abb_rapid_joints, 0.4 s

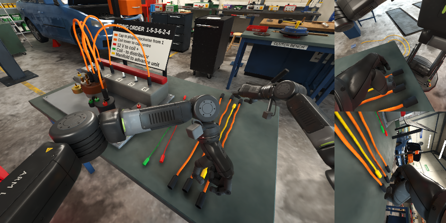R joints 73 42 -41 57 79 -48 -71, 754 -380 37, 58 -21 -78, 53 83 17, 7, tips 18 31 106, 18 63 108, 6 43 74, -10 40 66, -21 39 60. L joints 93 -1 -83 80 119 -88 -32, 335 -107 35, -30 35 -89, 54 83 14, 8, tips 17 -30 106, 18 -63 108, 7 -43 74, -10 -40 66, -22 -39 60. Torso joints 176. Base. Head 0 30. Camera 173 -3 446, 77 0 -64, 0 -100 0
T_ROB_R: MoveAbsJ [73.4,41.5,-40.6,57.2,78.5,-48.3,-70.5], vmax, fine, tool0;
T_ROB_R: g_MoveTo 7.4;
T_ROB_R: Set_thumb [17.8,30.8,106.1];
T_ROB_R: Set_index [17.7,63.1,107.9];
T_ROB_R: Set_middle [6.3,43.2,73.8];
T_ROB_R: Set_ring [-9.8,39.9,66.3];
T_ROB_R: Set_little [-21.3,39.4,59.8];
T_ROB_L: MoveAbsJ [93.5,-0.5,-83.2,80.0,118.8,-87.6,-31.8], vmax, fine, tool0;
T_ROB_L: g_MoveTo 7.7;
T_ROB_L: Set_thumb [17.0,-30.5,106.1];
T_ROB_L: Set_index [17.7,-63.3,107.6];
T_ROB_L: Set_middle [6.5,-43.2,74.0];
T_ROB_L: Set_ring [-9.8,-40.0,66.0];
T_ROB_L: Set_little [-21.6,-38.9,59.5];
Set_torso [175.7];
Set_base [0.0,0.0,0.0];
Set_head [-0.1,30.0];

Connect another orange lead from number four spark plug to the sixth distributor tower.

T_ROB_R: MoveAbsJ [71.0,41.6,-40.0,57.7,78.9,-46.3,-71.7], vmax, fine, tool0;
T_ROB_R: g_MoveTo 7.6;
T_ROB_R: Set_thumb [17.7,30.6,106.2];
T_ROB_R: Set_index [18.1,63.2,107.5];
T_ROB_R: Set_middle [6.0,43.4,73.2];
T_ROB_R: Set_ring [-9.8,40.0,66.4];
T_ROB_R: Set_little [-21.0,39.3,59.9];
T_ROB_L: MoveAbsJ [91.7,-0.7,-84.2,79.3,117.3,-86.8,-33.0], vmax, fine, tool0;
T_ROB_L: g_MoveTo 7.8;
T_ROB_L: Set_thumb [16.9,-30.0,106.6];
T_ROB_L: Set_index [17.2,-62.9,107.4];
T_ROB_L: Set_middle [6.5,-43.3,73.6];
T_ROB_L: Set_ring [-9.9,-39.9,66.0];
T_ROB_L: Set_little [-21.4,-38.9,59.6];
Set_base [0.1,0.2,0.0];
Set_head [-0.2,30.1];
